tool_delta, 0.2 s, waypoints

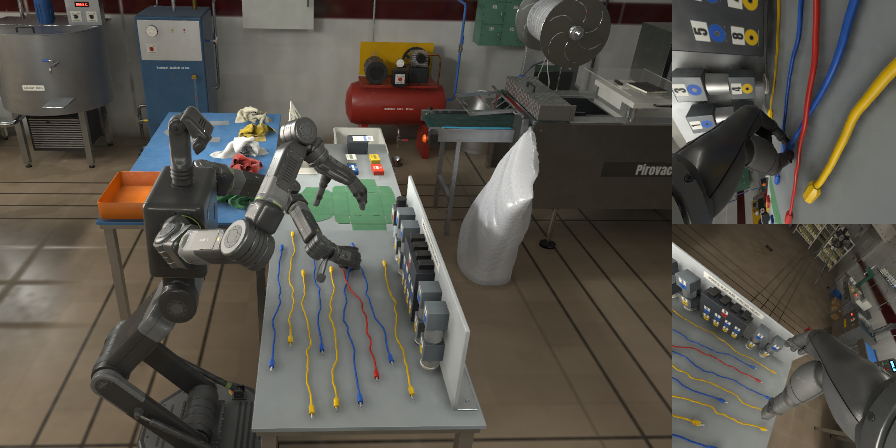R 26 685 1379, 0 100 0, 100 0 5, 96, tips 15 -12 123, 21 106 124, 4 106 125, -13 107 122, -28 104 102. L 84 1167 1814, 8 72 69, -99 0 11, 1, tips 15 -35 124, 17 -58 126, 6 -44 64, -9 -41 57, -21 -41 52. Base. Camera 1181, 1 48 88, 100 -3 0

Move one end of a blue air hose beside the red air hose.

R500500500500500500500 L437517519500500499499t503484494i503517493m500499499r500500500l500499499 B500500500
